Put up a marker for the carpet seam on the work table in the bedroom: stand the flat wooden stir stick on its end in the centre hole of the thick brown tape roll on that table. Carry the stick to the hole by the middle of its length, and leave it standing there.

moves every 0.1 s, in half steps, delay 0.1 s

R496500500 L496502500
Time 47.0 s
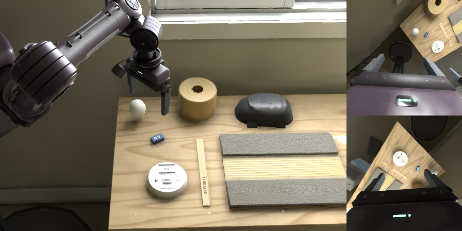C545 R486703468500600500427500568110e443626405 L444674543500600500573500431110e357612529

R496506500 L496506500
R496520500e502516504 L496520500e504520498
R496536500e500534504 L496536500e504538498
R498548500e502542504 L496548500e504546500
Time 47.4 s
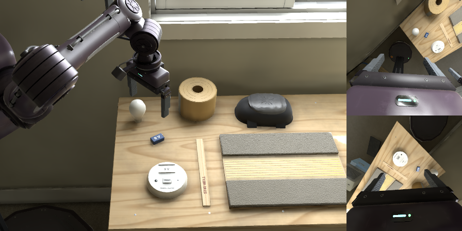C545 R485706468500600500427500568110e443628405 L444677543500600500573500431110e357613530

R498552500e504542502 L496554500e504544502
R496546500e502540502 L496548500e504542500
R496540500e500538502 L496540500e504542498
R496534500e498536504 L496534500e504542496
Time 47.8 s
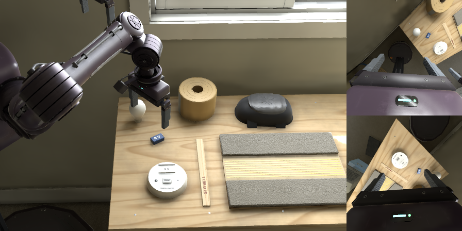C545 R486718468500600500427500568110e443640405 L444689543500600500573500431110e357625530

R496522500e493526508 L496522500e505536492
hold
hold
hold
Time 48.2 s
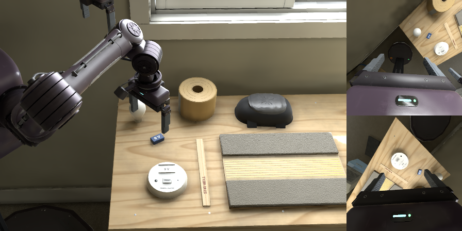C545 R485720468500600500427500568110e442644405 L444691543500600500573500431110e357630529

hold
hold
R506506504500486500460
R513512509500470500460
R523518512500452500460
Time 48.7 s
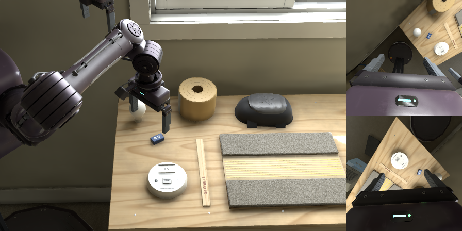C545 R486721468500600500424500565110e443643406 L444691543500600500573500431110e357629529

R529522516498438500500e532500526
R535528520498428498460e540502533
R541532521498420500460e544506537
R541534519496418500467e545508541
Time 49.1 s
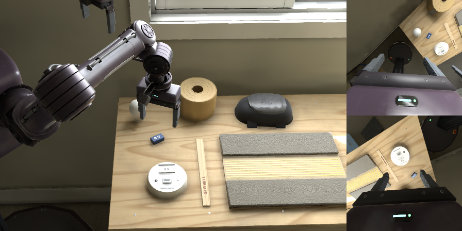C545 R494726473500600498401500517072e452643414 L444691543500600500573500431110e357629529

R539538519494418502500e543510543
R537538521494418502500e539508549
R537540519494418504500e539512547
R535540516494416504500e541518545
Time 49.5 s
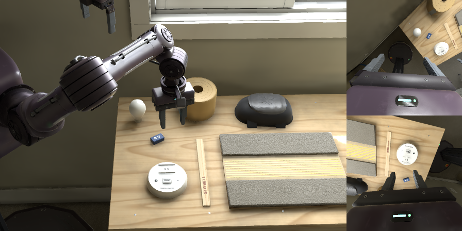C545 R504735477500600493411497455046e461646424 L444691543500600500573500431110e357629529

R535542516494418506500e537520545
R533542514493418508500e533518550
R531542514493418508500e531522548
R531542514493418508500e533528544
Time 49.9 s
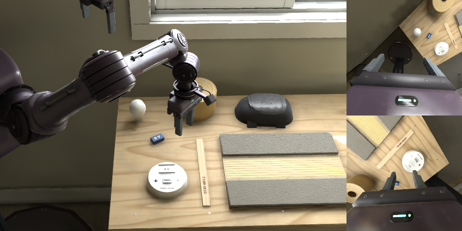C545 R511743480500599488448490415046e467649431 L444691543500600500573500431110e357629529

R529542510491418509500e529526548
R525542510491418511500e525524548
R523544510493418514500e523528544
R522544508493418516500e523532538
